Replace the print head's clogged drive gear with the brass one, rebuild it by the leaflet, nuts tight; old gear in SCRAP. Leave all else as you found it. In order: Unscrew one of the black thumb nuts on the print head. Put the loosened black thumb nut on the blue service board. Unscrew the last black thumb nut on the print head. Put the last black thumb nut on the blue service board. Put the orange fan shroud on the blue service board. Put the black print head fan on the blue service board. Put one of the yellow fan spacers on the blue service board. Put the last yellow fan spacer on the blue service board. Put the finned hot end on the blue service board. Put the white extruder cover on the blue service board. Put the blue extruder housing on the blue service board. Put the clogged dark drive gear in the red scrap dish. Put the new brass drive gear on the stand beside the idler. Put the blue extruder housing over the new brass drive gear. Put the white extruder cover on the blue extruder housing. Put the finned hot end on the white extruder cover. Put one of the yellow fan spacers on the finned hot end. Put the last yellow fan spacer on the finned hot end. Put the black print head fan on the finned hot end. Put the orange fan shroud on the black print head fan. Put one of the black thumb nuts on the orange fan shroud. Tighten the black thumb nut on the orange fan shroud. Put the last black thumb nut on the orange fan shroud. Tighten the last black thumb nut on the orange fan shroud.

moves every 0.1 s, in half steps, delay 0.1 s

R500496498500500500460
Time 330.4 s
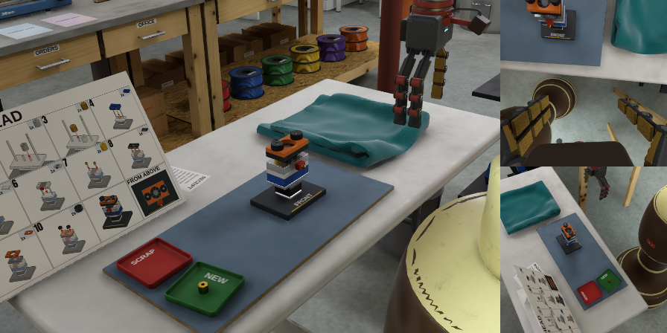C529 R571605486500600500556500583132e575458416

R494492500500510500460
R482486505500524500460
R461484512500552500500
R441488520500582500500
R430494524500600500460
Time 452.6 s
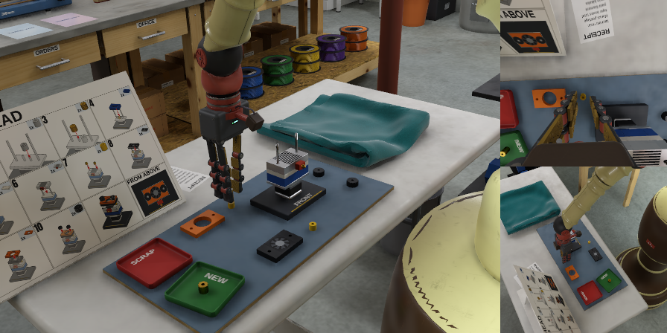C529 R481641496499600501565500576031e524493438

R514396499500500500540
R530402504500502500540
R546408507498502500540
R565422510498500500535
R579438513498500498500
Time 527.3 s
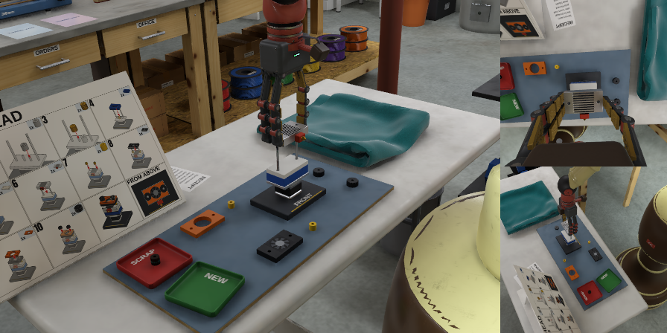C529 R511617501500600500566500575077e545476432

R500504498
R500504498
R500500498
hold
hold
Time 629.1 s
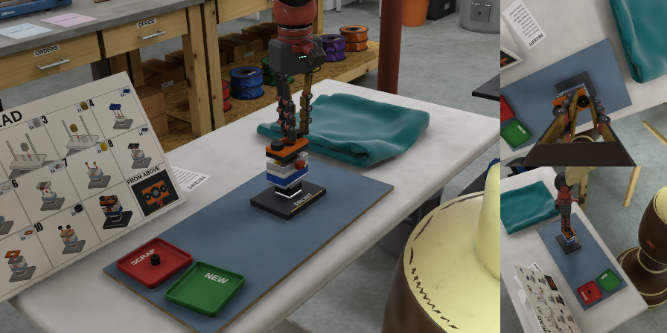C529 R516619507500600501596500527023e547478435

R502496496498624502500
R502496496500624502500
R502496496500624500500
R502496496500624500500
R502496496500622502500
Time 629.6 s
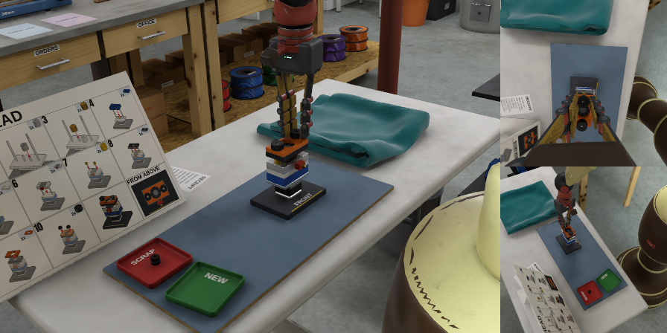C529 R516619507500600501567501426023e547478435

R502496496500622502500
R502496496500624500500
R500496496498624500500
R500496498498622500500
R500496498498614500500
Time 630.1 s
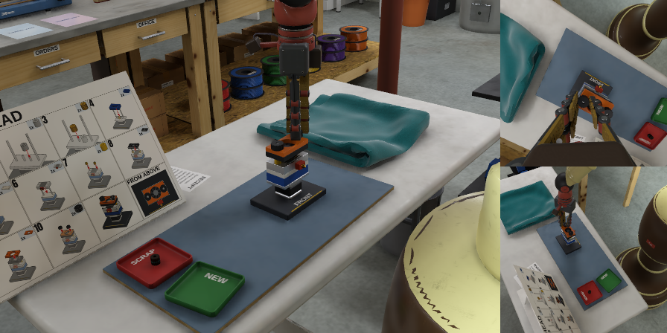C529 R516619507499600501463501407023e547478435

R502496498500574500500
hold
R502496498
R502496498500500500500
hold
R502496498500500500510
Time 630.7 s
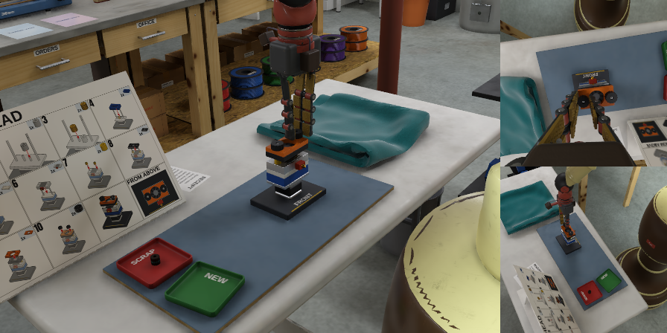C529 R516619507500600501427500432023e547478435

hold
hold
hold
hold
hold
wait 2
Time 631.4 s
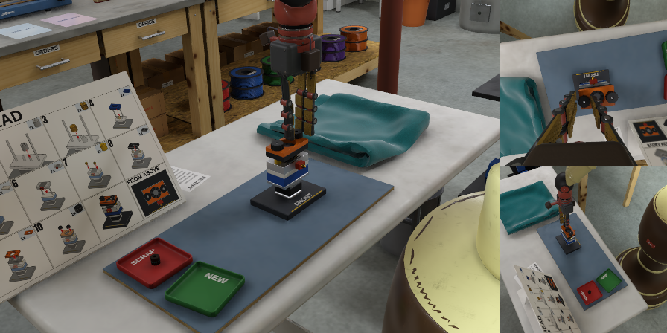C529 R516619507500600501427500431033e547478435

R498496496500494500500
R498494496500472500500
R500494498500444500500
R502494498500414500500
R502496498500390500500
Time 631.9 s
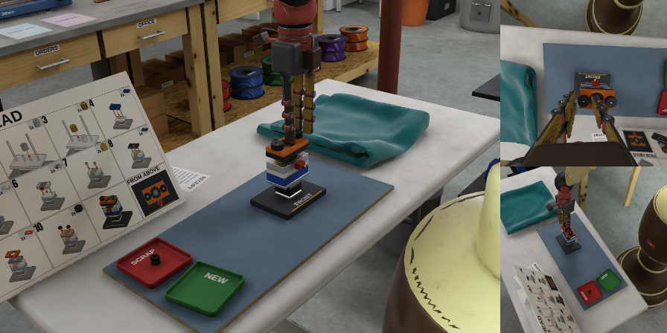C529 R516619507500600501457500410033e547478435

R500496496502380500500
R500496496502378500500
R502496496502378500500
R502496498500378500500
R502496498500378500500
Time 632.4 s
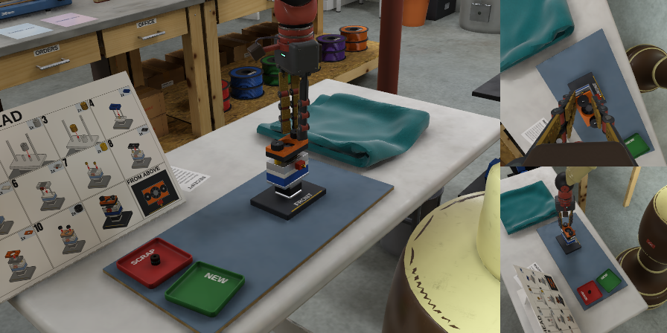C529 R516619507499600501561501420033e547478435

R500496498502378500500
R500496498502378500500
R500496498502376498500
R502496498502376498500
R500498496500378498500
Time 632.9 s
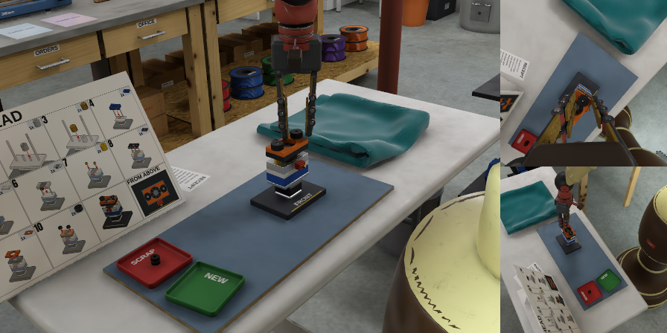C529 R516619507499600501598500519033e547478435

R500496498500378500500
R500496498500378500500
R502496498502378500500
R500498496502378500500
R500496496502378500500
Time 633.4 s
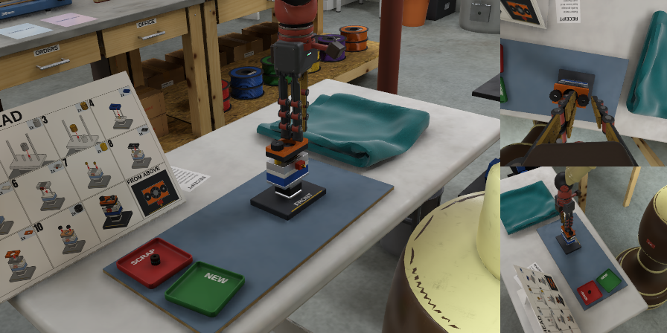C529 R516619507499600501528499596033e547478435

R500496498502378500500
R500496498502378498500
R500496498502378498500
R500496496500376500500
R500496496500376500500
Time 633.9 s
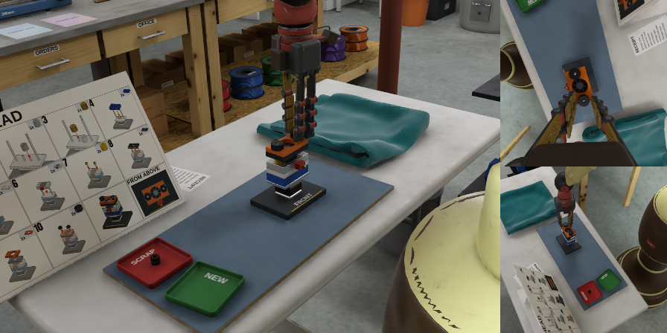C529 R516619507499600501426499568033e547478435

R500498498502378500500
R500496498502386500500
R500496496500426500500
hold
hold
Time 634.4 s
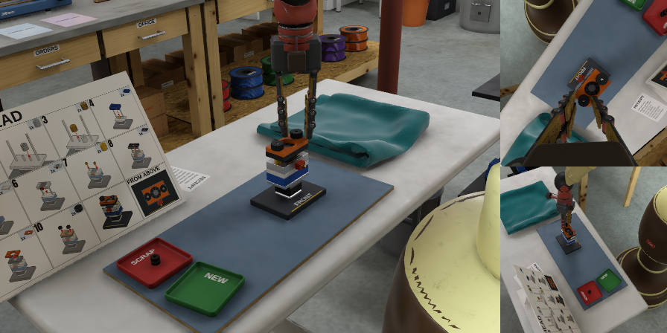C529 R516619507499600500400499497033e547478435

hold
R502496498502500500486
hold
hold
hold
hold
